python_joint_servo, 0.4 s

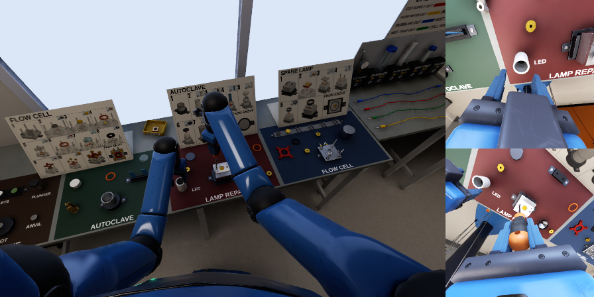R joints -29 37 74 0 -111 149, 566 55 244, 0 0 -100, 87 -50 0, 31. L joints 0 10 92 0 -102 -2, 497 214 112, 0 1 -100, -4 -100 -1, 56. Torso joints 845. Base. Camera 103 4 910, 57 3 -82, 6 -100 0
right.servo_j([-0.507, 0.638, 1.295, 0.003, -1.935, 2.597])
right.gripper.move(0.031)
left.servo_j([-0.008, 0.169, 1.606, -0.007, -1.774, -0.038])
left.gripper.move(0.056)
torso.move(0.845)
base.move(0.000, 0.000, 0.000)

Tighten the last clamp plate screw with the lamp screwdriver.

right.servo_j([-0.503, 0.648, 1.280, -0.001, -1.932, 1.646])
right.gripper.move(0.000)
left.servo_j([-0.008, 0.170, 1.604, -0.007, -1.773, -0.038])
